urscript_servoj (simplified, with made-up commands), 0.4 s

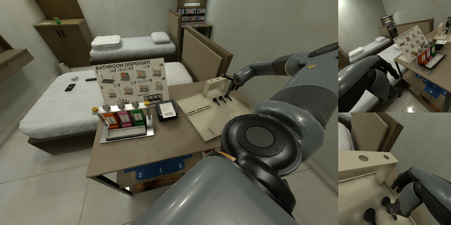R joints 82 113 -127 69 -91 27 -118, 363 -789 71, 10 -5 -99, 25 -97 7, 40, tips 17 19 124, 26 75 125, 6 75 125, -13 40 67. L joints 61 74 -32 70 121 -86 -28, 617 355 304, -16 -30 -94, -68 72 -12, 12, tips 17 -26 124, 25 -67 125, 6 -44 75, -13 -40 66. Torso joints 612. Base. Head -38 48. Camera 112 -49 565, 53 -41 -74, -62 -79 0
right: servoj([1.4267, 1.9798, -2.2108, 1.2055, -1.5964, 0.4678, -2.0638])
right: rq_move(149)
right: set_thumb([0.017, 0.019, 0.124])
right: set_index([0.026, 0.075, 0.125])
right: set_middle([0.006, 0.075, 0.125])
right: set_ring([-0.013, 0.040, 0.067])
left: servoj([1.0718, 1.2910, -0.5644, 1.2131, 2.1061, -1.5091, -0.4840])
left: rq_move(222)
left: set_thumb([0.017, -0.026, 0.124])
left: set_index([0.025, -0.067, 0.125])
left: set_middle([0.006, -0.044, 0.075])
left: set_ring([-0.013, -0.040, 0.066])
set_torso([0.612])
set_base([0.000, 0.000, 0.0000])
set_head([-0.6624, 0.8373])

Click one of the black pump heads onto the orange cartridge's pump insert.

right: servoj([1.4273, 1.9771, -2.2085, 1.2069, -1.6049, 0.4700, -2.0526])
right: set_index([0.026, 0.076, 0.125])
left: set_index([0.026, -0.066, 0.125])
left: set_middle([0.006, -0.043, 0.075])
set_base([0.000, 0.000, -0.0002])
